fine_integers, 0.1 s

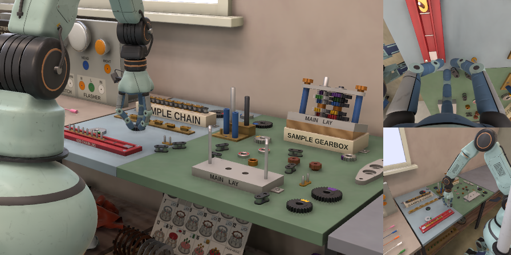R 387 143 72, 0 1 -100, 83 -56 -1, 16, tips 0 -16 147, 14 8 147, -14 8 147. Base. Camera -628 -909 480, 73 62 -28, 64 -77 -1
38683,14350,7160,-27662,-14629,-123,1614,0,-1580,14687,1410,793,14703,-1409,805,14678,0,0,0

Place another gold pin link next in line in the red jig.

40242,9418,7459,-28790,-12442,-47,1603,0,-1577,14690,1407,771,14621,-1417,796,14595,-17,8,0
